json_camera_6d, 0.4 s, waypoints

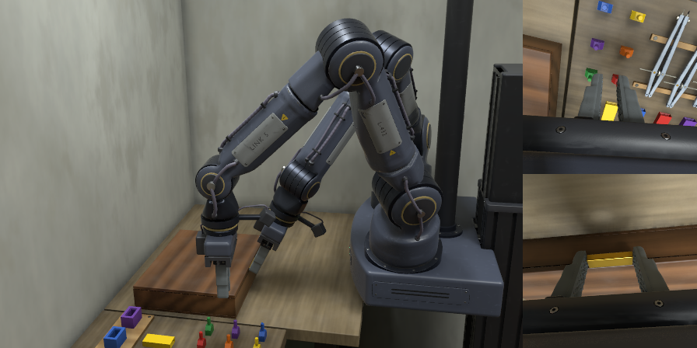R -7 199 1364, -40 83 38, -21 32 -92, 50. L -71 217 1135, 2 94 33, -6 33 -94, 16. Base. Camera 695, -3 -94 -33
{"right": {"position": [-0.007, 0.199, 1.364], "rotation": [0.889, 0.455, -0.049, -0.215, 0.321, -0.922], "gripper": 0.050}, "left": {"position": [-0.071, 0.217, 1.135], "rotation": [0.998, -0.003, -0.067, -0.062, 0.328, -0.943], "gripper": 0.016}, "base": [0.000, 0.000, 0.000]}

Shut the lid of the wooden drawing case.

{"right": {"position": [-0.007, 0.199, 1.363], "rotation": [0.893, 0.448, -0.053, -0.216, 0.323, -0.922], "gripper": 0.060}, "left": {"position": [-0.072, 0.216, 1.135], "rotation": [0.998, -0.006, -0.068, -0.062, 0.328, -0.943], "gripper": 0.072}, "base": [0.000, 0.000, 0.000]}
